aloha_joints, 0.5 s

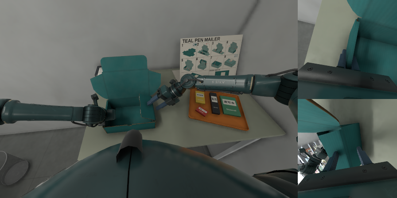R joints 75 46 -101 96 -60 39 -154, 451 -78 81, 0 71 -70, -1 -70 -71, 58. L joints 80 42 -119 115 -148 61 -83, 451 169 23, 50 0 -87, 0 -100 0, 9. Torso joints 445. Base. Head -7 50. Camera 104 -10 549, 64 -8 -76, -12 -99 0
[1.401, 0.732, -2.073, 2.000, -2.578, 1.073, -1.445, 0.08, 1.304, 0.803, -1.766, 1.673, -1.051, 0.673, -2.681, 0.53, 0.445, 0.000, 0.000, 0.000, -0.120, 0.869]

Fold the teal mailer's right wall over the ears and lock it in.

[1.367, 0.725, -2.078, 1.986, -2.652, 1.071, -1.400, 0.06, 1.674, 0.485, -2.140, 1.795, -1.678, 0.718, -1.814, 0.55, 0.445, 0.000, 0.000, 0.000, -0.120, 0.869]
